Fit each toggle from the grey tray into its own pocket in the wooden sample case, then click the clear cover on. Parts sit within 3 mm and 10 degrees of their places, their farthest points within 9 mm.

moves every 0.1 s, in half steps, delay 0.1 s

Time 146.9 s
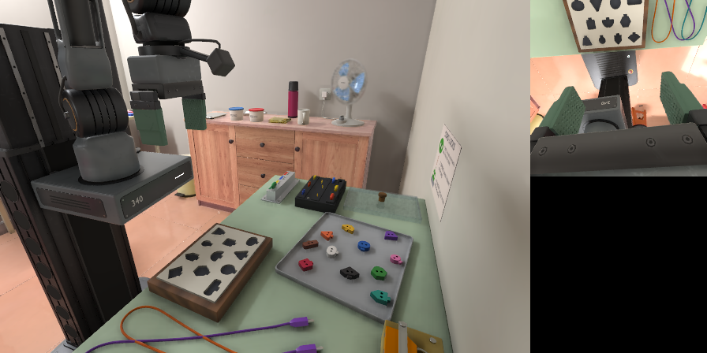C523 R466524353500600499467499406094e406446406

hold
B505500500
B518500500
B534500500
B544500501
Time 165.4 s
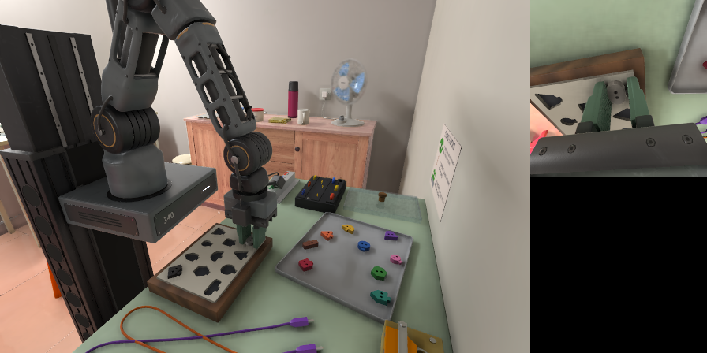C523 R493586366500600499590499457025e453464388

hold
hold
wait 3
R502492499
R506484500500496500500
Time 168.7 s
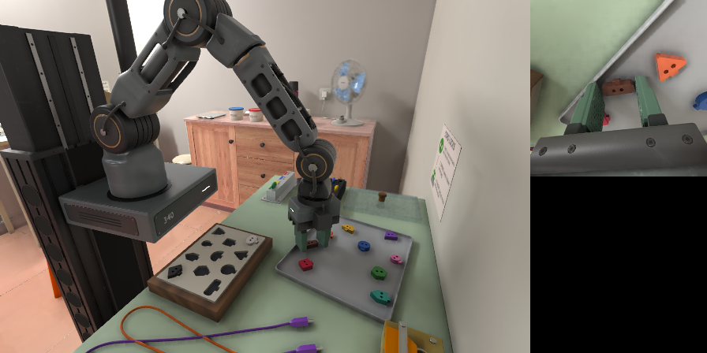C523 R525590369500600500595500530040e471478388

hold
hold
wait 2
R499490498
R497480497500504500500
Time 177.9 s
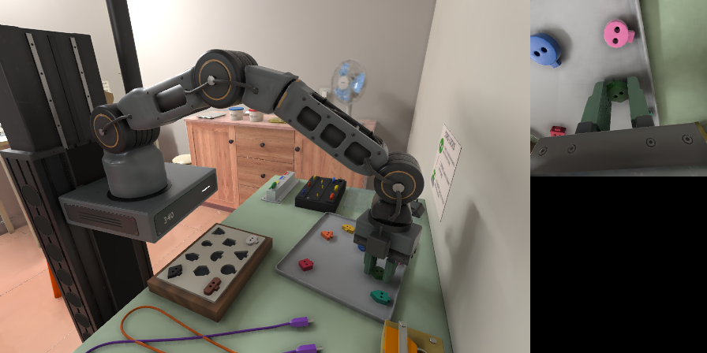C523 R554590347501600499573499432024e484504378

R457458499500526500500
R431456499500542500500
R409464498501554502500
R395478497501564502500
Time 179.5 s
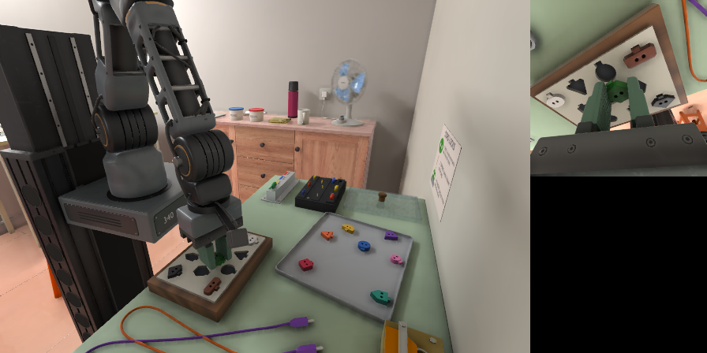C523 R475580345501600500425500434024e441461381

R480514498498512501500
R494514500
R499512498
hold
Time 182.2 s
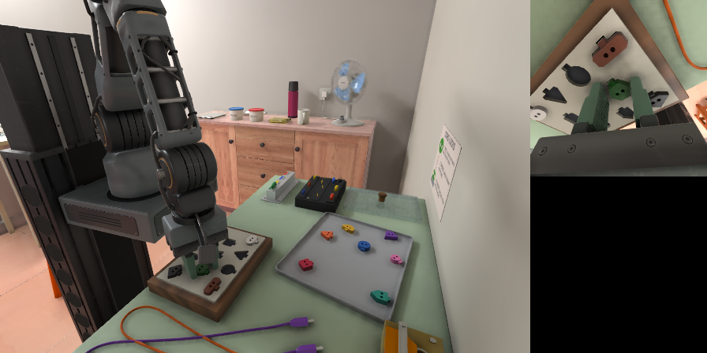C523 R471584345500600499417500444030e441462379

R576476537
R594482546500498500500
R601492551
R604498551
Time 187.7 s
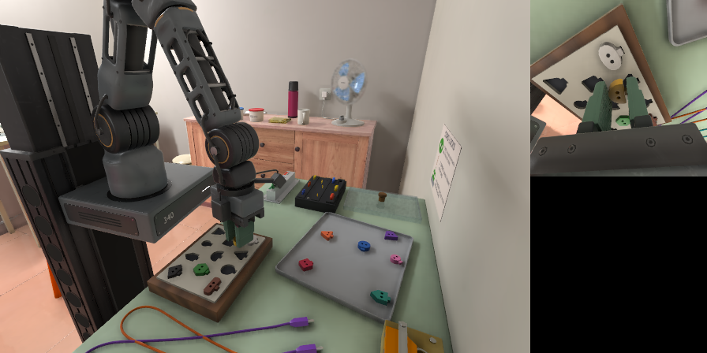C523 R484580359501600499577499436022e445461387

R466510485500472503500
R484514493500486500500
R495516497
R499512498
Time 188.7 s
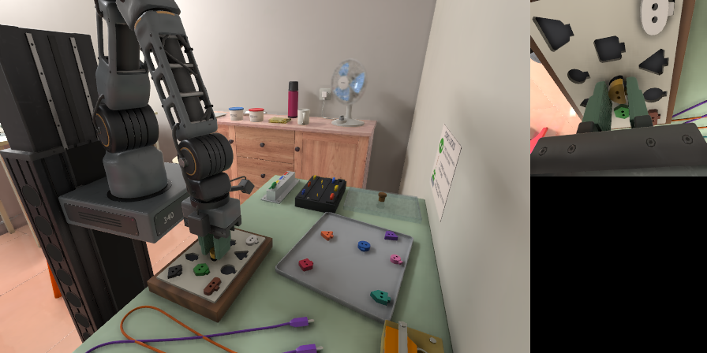C523 R475583355501600499590499457022e443461384

R500508500
R500510500
R500508500
R500506500
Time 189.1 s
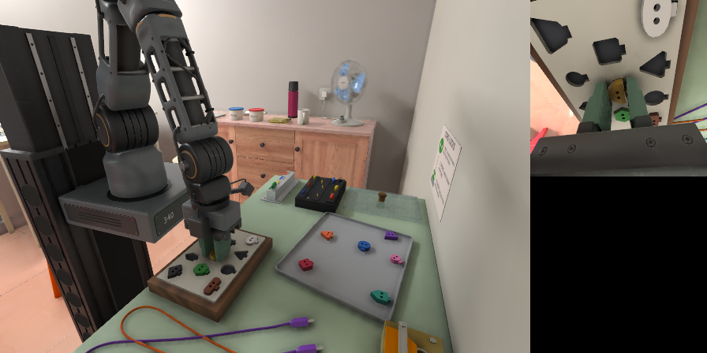C523 R475585355501600499590499457022e444461383

R500506500
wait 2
R500500500500500500510
R500500500500500500506
hold
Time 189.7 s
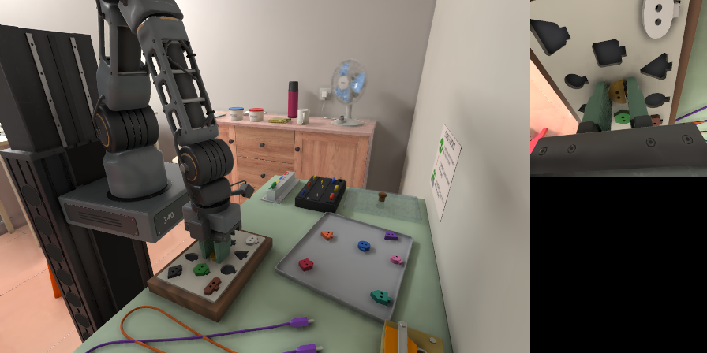C523 R475586355501600499590499457022e445462383

hold
hold
hold
hold
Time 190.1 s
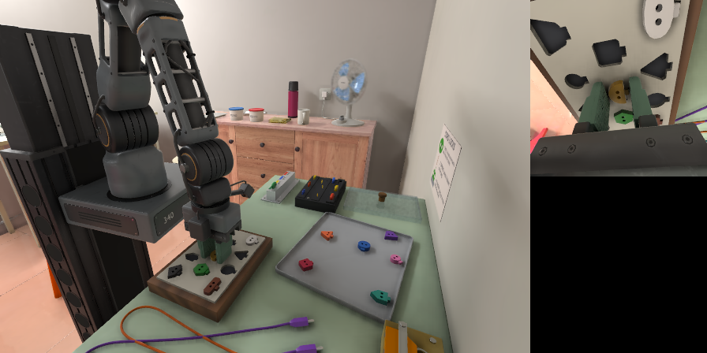C523 R475586355501600499590499457028e445462383

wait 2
R503494500
R507484502
R525474505
R547470509498502501509
R575476514
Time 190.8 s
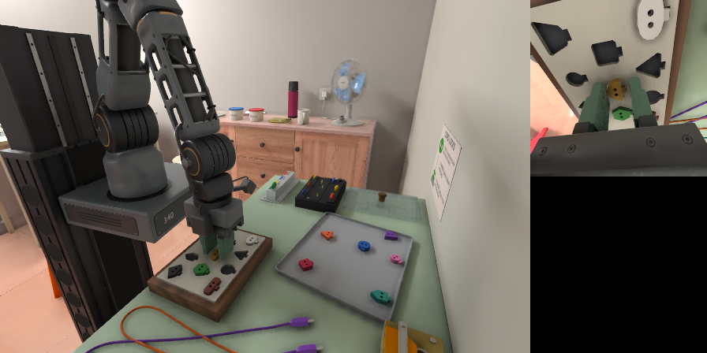C523 R478583356501600499590499457028e444461384

R598482519498502501500
R610492522496502501500
R612498523
R612500523498500501500
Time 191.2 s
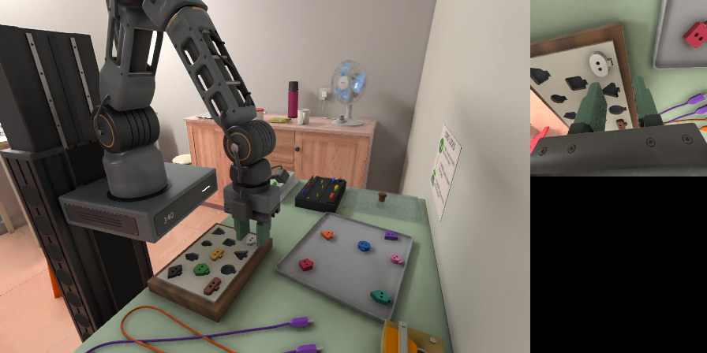C523 R497579359499600497589499455037e451463388

R613500522498502501500
R613500522497502500500
R613500522497502500500
R612500520497502500500
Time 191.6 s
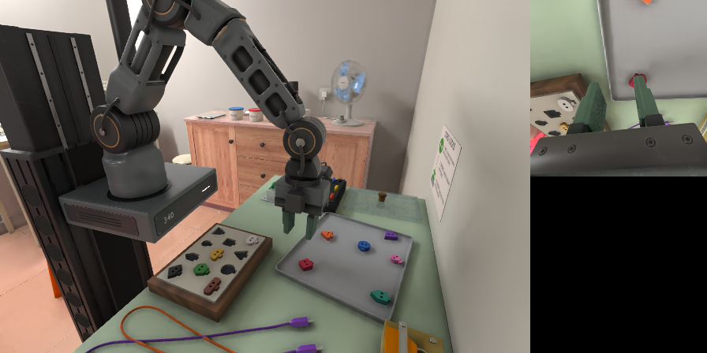C523 R521578365498600495589499454037e464471389

R613502522497502500500
R612502523497500500500
R610502522497500503500
R612504520497502503500
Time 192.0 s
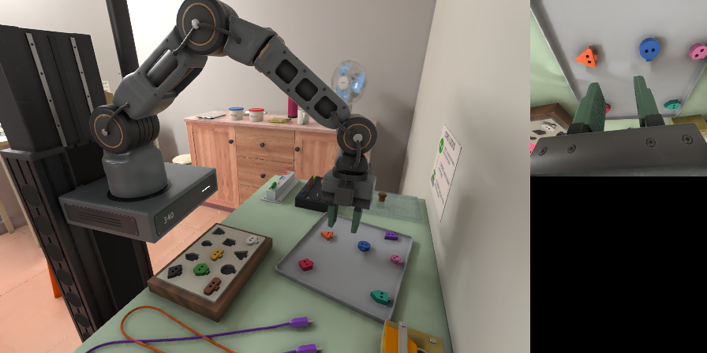C523 R545578369497600493588499453037e477484391

R609508520497502500500
R591514517
R569520513499502498500
R541522505
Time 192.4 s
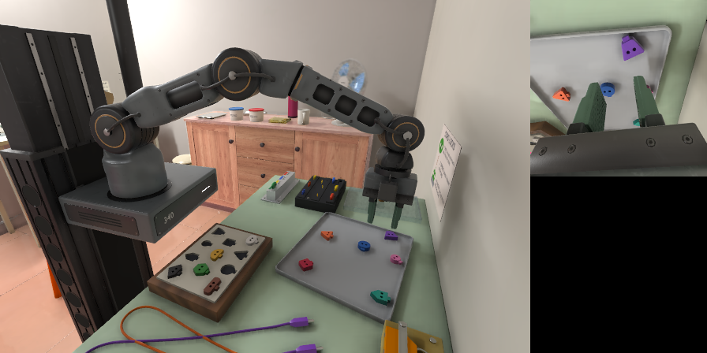C523 R567580374496600491588500452037e489505394

R520518502
hold
hold
R500500500
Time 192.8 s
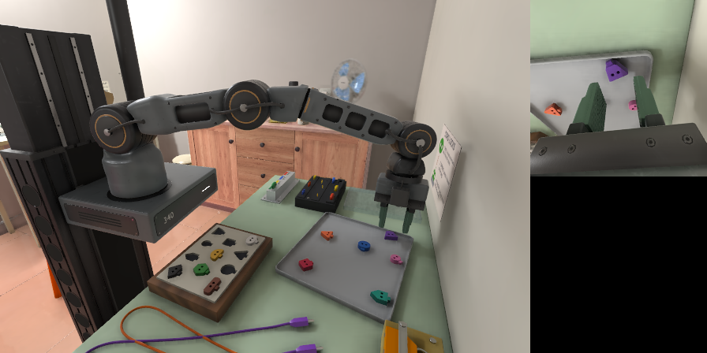C523 R572583375496600491587499451037e493518394

hold
hold
R500510500
R500520500
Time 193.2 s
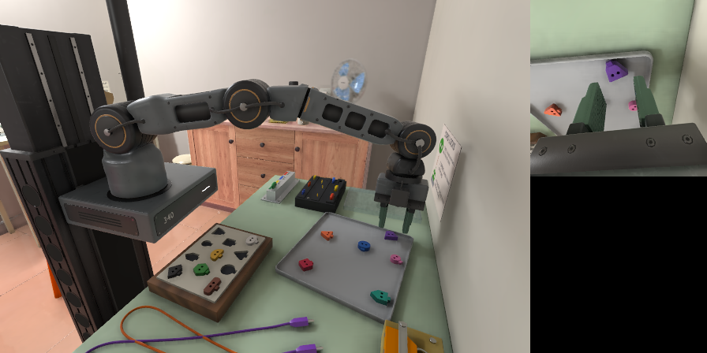C523 R572583375496600491587499451037e493517394

R500526500
R502526499
R500522500
R500516500
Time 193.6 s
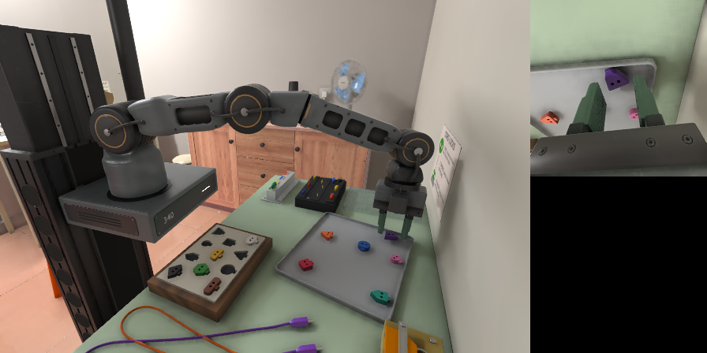C523 R572588375496600491587499451037e493520394

hold
hold
R500500500500500500463
hold
hold
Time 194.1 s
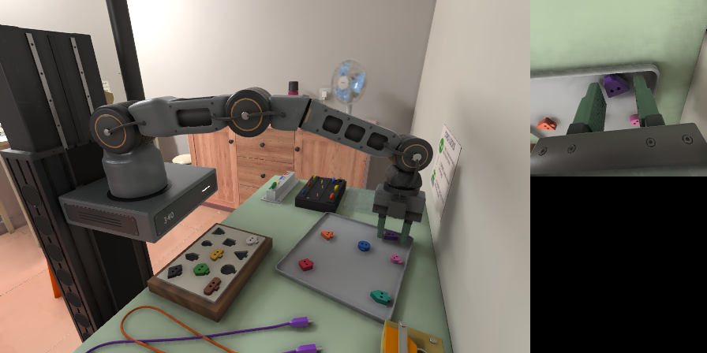C523 R572590375496600491587499451037e493521394

hold
hold
hold
hold
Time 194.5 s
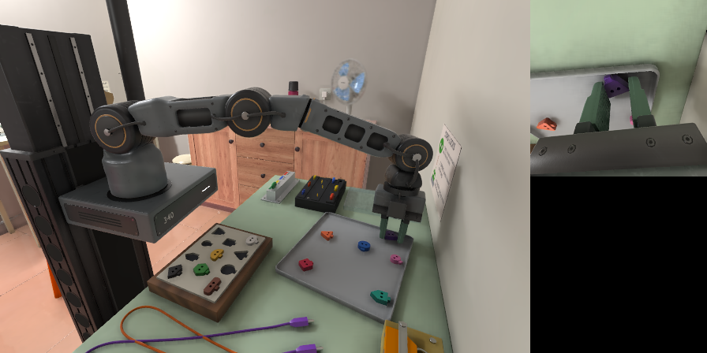C523 R572590375496600491587499451026e493521394

hold
R497490500500502500500
R492480499500506500500
R472466501500514500500
R449458502500526500500
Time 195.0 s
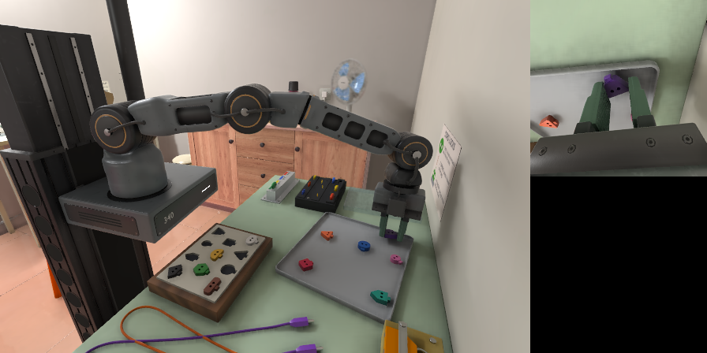C523 R572588375496600491586499450026e493518394

R420456502500540500500
R399464502501552502500
R386478502501558502500
R384490502501560502500
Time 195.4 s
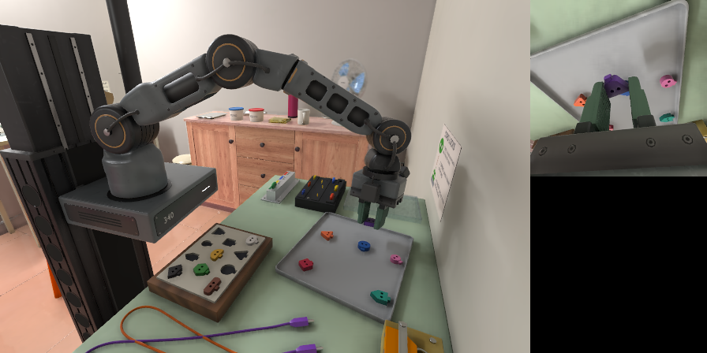C523 R556580375495600493570499428026e484494394

R384498502500560503500
R384500502500560503500
R384500502501560502500
R384500502501560502500
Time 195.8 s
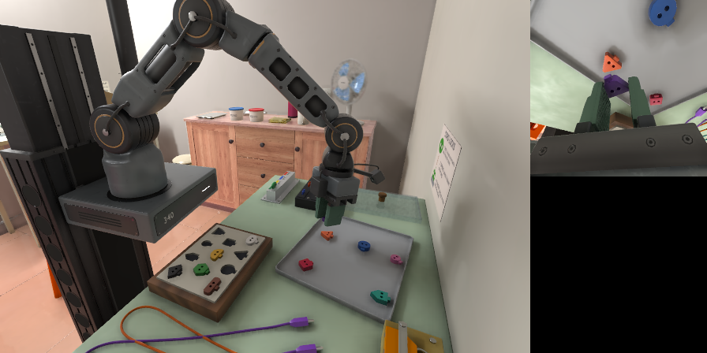C523 R532579376492600496533499406026e472477394

R384500502501560502500
R385502504500560503500
R385502504500560503500
R385500504500560500500
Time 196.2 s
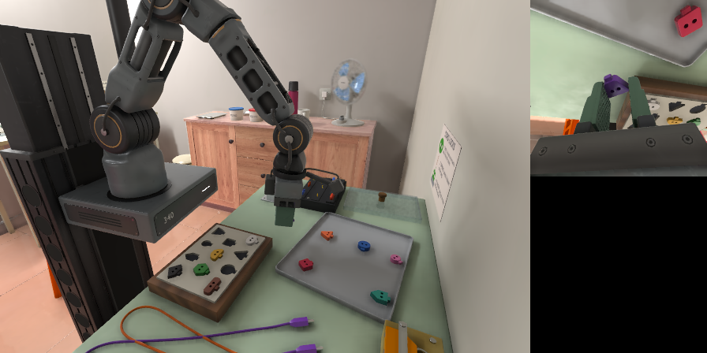C523 R507579376491600501489500401026e459466394

R386500502500558500500
R389500503501556502500
R402502502501550502500
R420504502500542503500
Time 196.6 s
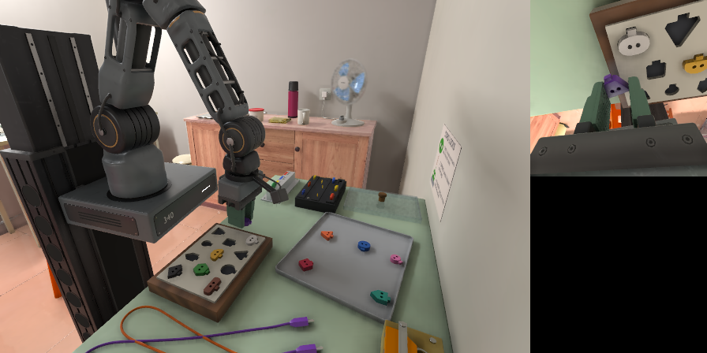C523 R483579377493600505448500414026e445459394

R450510500498526501500
R476514500500512500500
R492514499
R498512501
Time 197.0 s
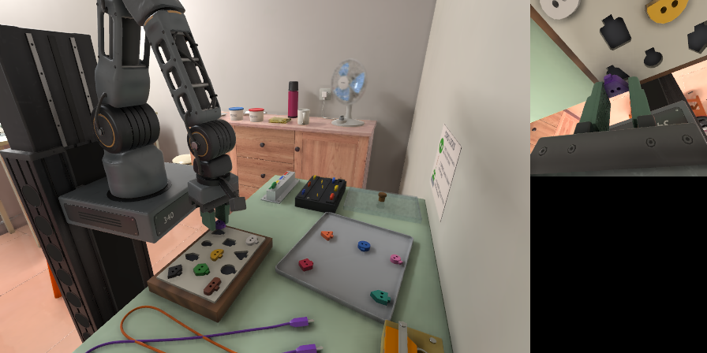C523 R471581377494600506431500427026e440457394

hold
R502502499
hold
hold
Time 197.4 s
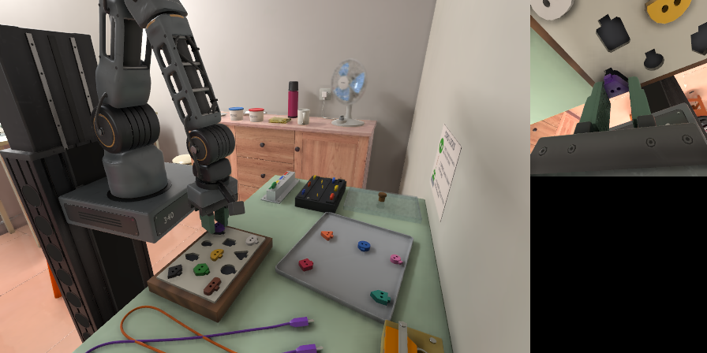C523 R471583377494600506431500428026e441458393

R500504500
R500508500
R500510500
R500510500
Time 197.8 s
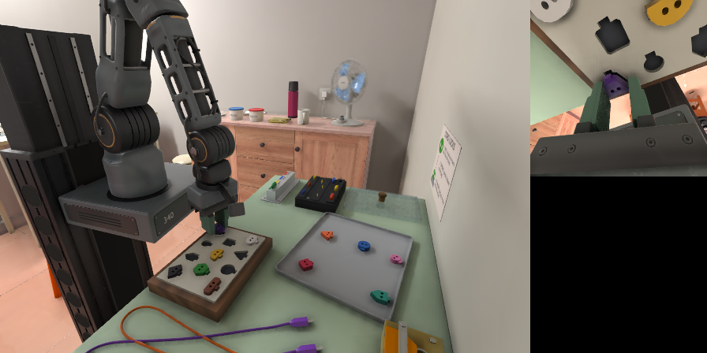C523 R471584377494600506431500427026e442458392

R500506500
R500504500
hold
R500502500
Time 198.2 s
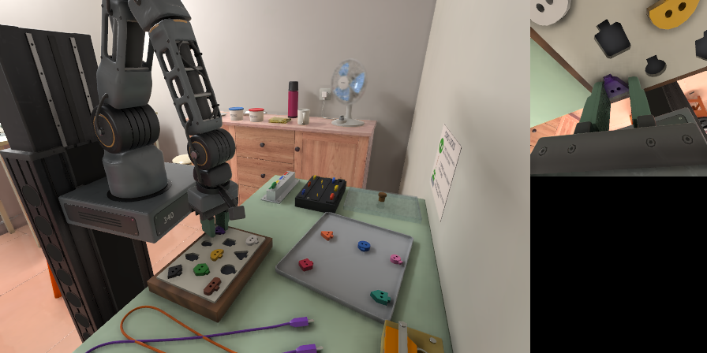C523 R471585377494600506431500428026e444459392

hold
hold
R500502500500500500510
R500502500500500500506
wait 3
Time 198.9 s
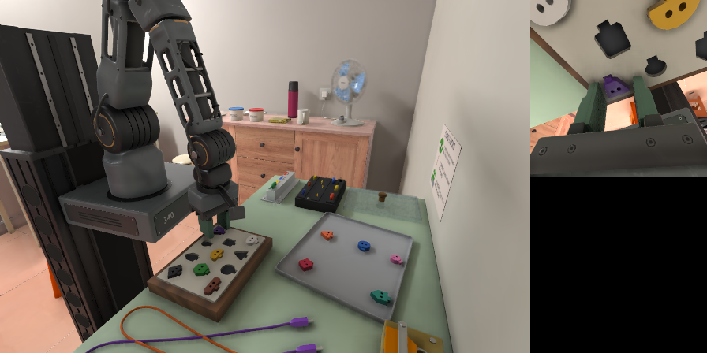C523 R471585377494600506431500427035e444459392

hold
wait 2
R503494500
R506486500
R520476496
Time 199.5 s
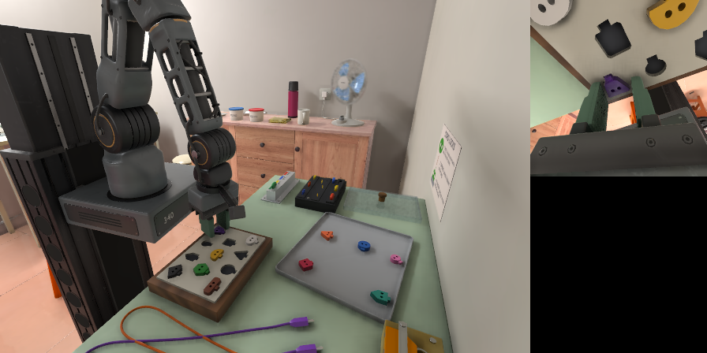C523 R471585377494600506431500428032e443459392

R540472492499500498497
R569476486
R589484482500498500500
R605492479500498500500
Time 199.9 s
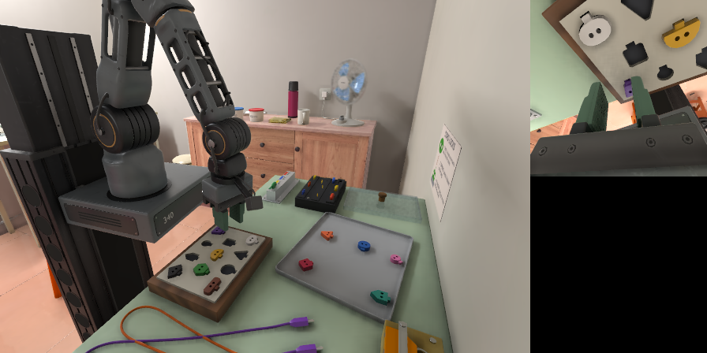C523 R482579375494600506431500427031e443458393

R611498479499498498500
R612500478
R614500476499498498500
R614500476497498497500
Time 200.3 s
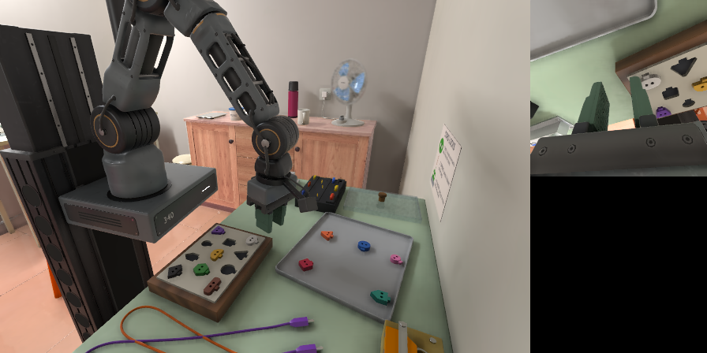C523 R505579370494600505432500426029e455465390

R612500478
R612500478500498497500
R612500478500498497500
R612502478
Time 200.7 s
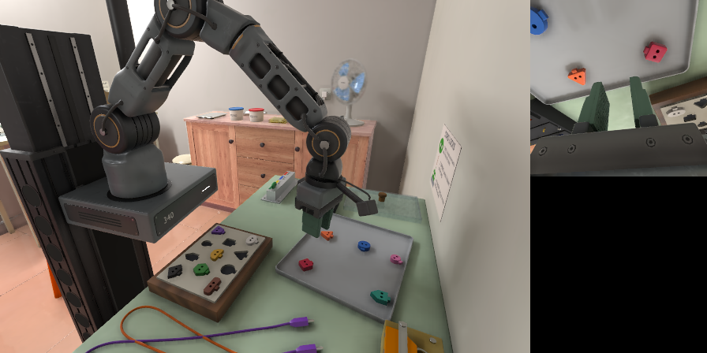C523 R530578366495600504433500425029e468475388

R612502478497498497500
R610504477
R604508477
R584516481499498498500
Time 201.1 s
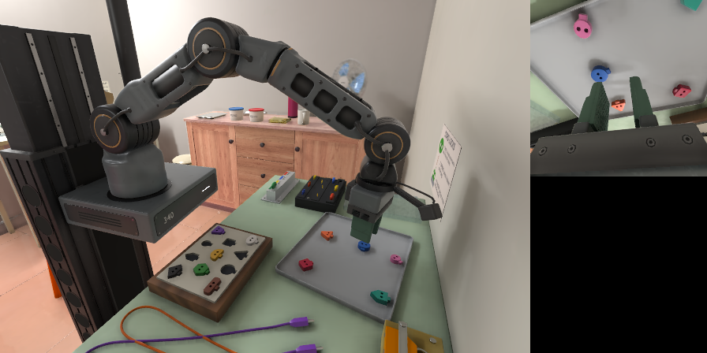C523 R553579361496600503434500425029e481492385

R562524486
R536522493
R516518497500500497500
hold
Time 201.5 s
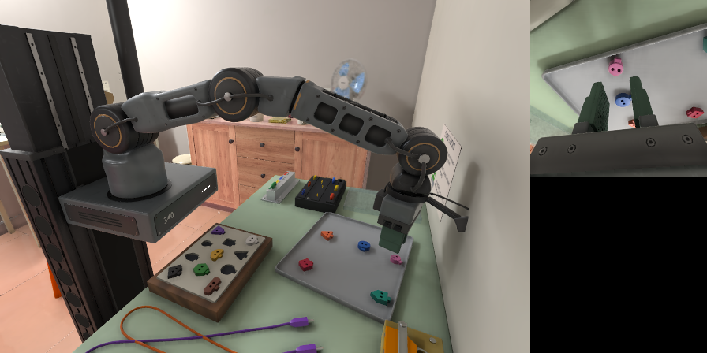C523 R564583359496600503435499424029e489511383

R500502497
hold
hold
R500510500
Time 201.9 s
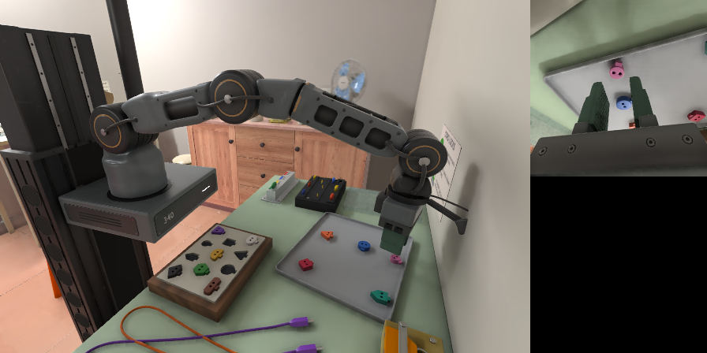C523 R565584359497600503435500424029e489512383

R500520500
R500528500
R500526500
R500522500
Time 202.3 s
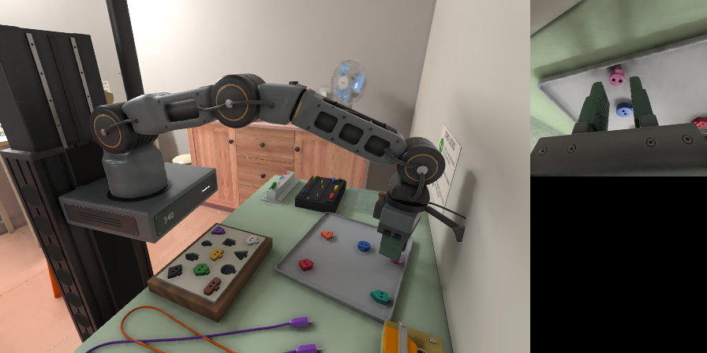C523 R565588359497600503435500424029e489514383

R500516500
hold
hold
R500500500500500500471
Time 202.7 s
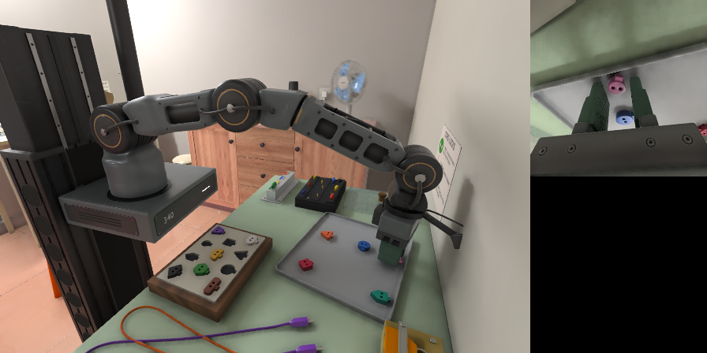C523 R565591359497600503435500424029e490516383

hold
hold
hold
hold
hold
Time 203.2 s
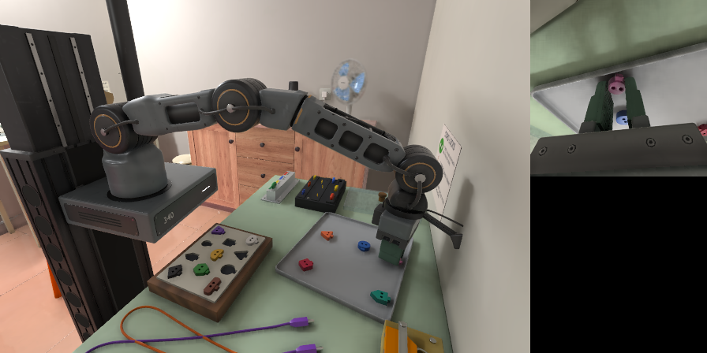C523 R565591359497600503435500424018e490516383

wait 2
R497490500
R493480501500498500500
R474466501500494500500
R453458503500492500500
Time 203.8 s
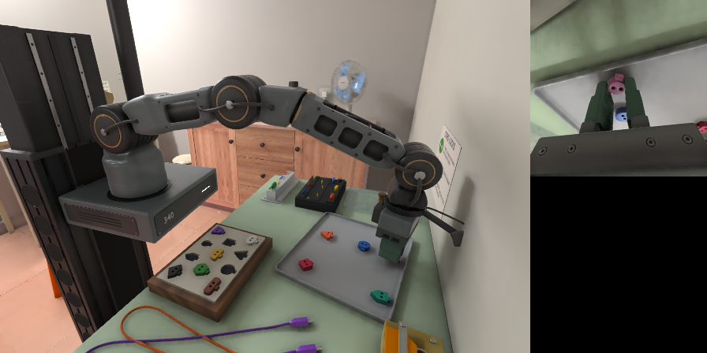C523 R564589359497600503435500424018e489514383

R426456505500486500500
R403464509500480500500
R389478508500478503500
R383490508500478503500
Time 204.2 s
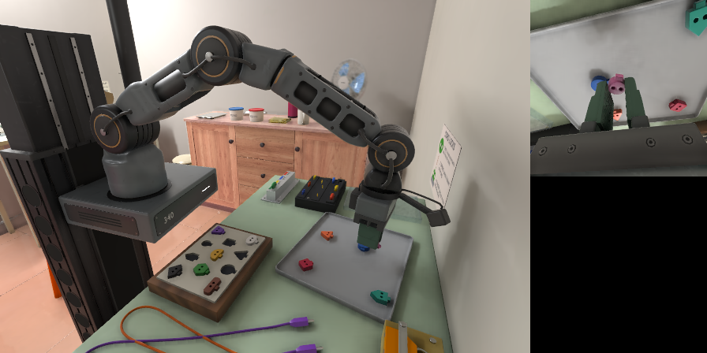C523 R550581360498600502443500418018e480492384

R383498508501476502500
R384500509501476502500
R384500509500476503500
R384502509498476501500
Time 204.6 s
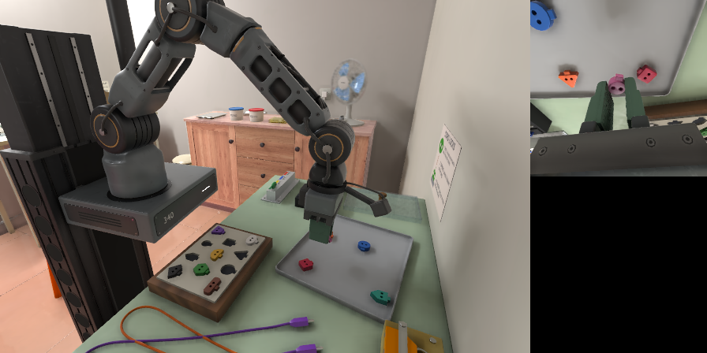C523 R525579361497600502458500409018e467475386

R386500508500478500500
R386500508501478502500
R386500508500476503500
R384502509500476503500
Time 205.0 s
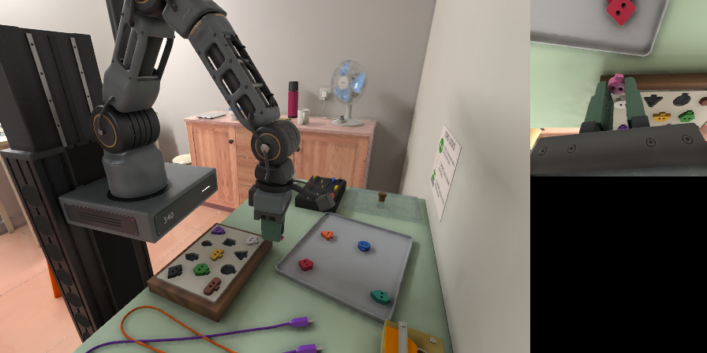C523 R501580363497600501474500403018e454465388

R386500508500478500500
R390500507500478500500
R406502507500482503500
R427504504500486503500
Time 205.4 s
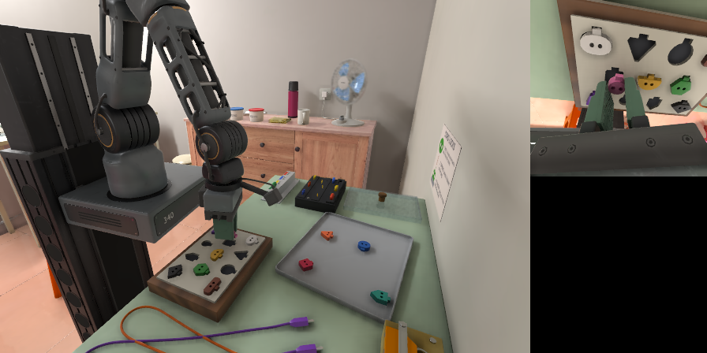C523 R477580365497600500491499400018e441458390

R454510502501490502500
R477514501
R493514501
R500512500
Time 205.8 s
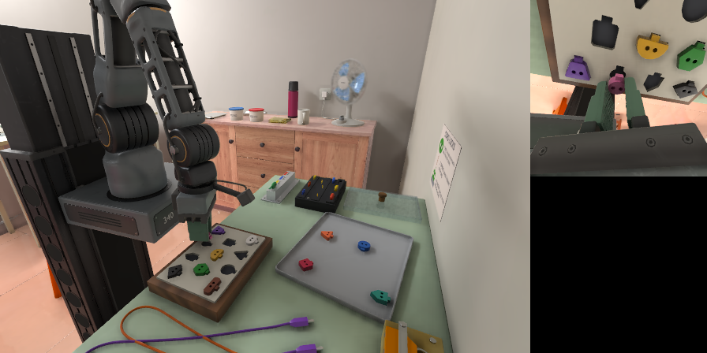C523 R466582365496600500498500400018e437457390

hold
hold
R500500500
hold
hold
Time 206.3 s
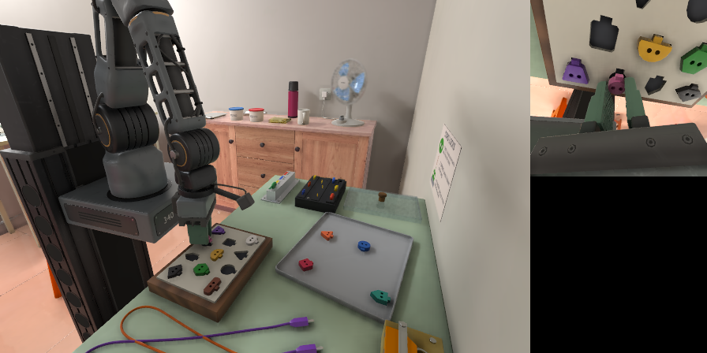C523 R465583365496600500498500400018e439458389

R500504500498502501500
R500506500498506501500
R502508499499506498500
R500510500
R500508500500502500500
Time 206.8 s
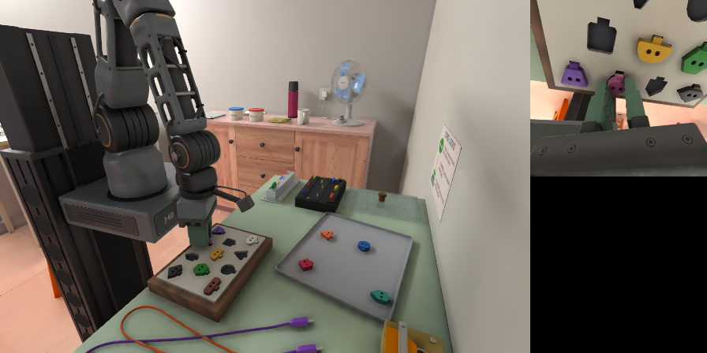C523 R466584365495600499495499400018e440458389

R500506500
hold
hold
R500500500500500500510
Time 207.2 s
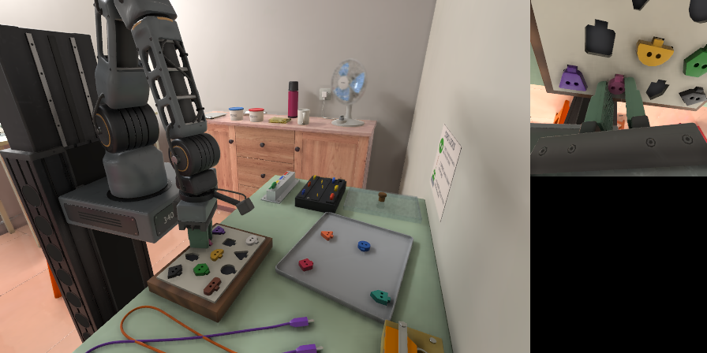C523 R466586365496600499494499400018e441459388

R500500500500500500506
hold
hold
hold
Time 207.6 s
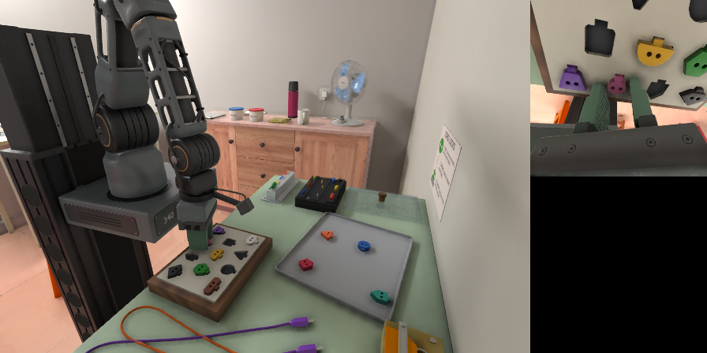C523 R465586365496600499494499400028e441459388

hold
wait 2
R502494499
R506484500
R522476505
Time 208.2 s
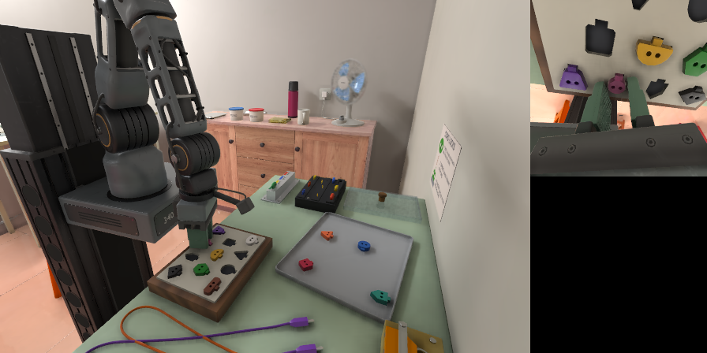C523 R466585365496600499494499400024e440459388

R542472509502500499511
R571476513
R594482515500498497500
R608492518
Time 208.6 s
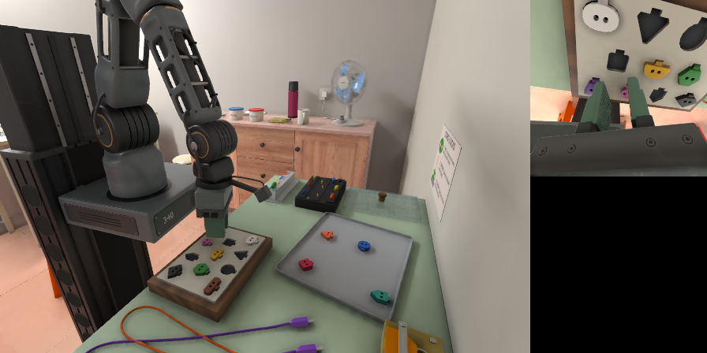C523 R477579368496600500494499400024e440458392

R611498519500498497500
R613500519
R613500519500498497500
R615502518500498497500
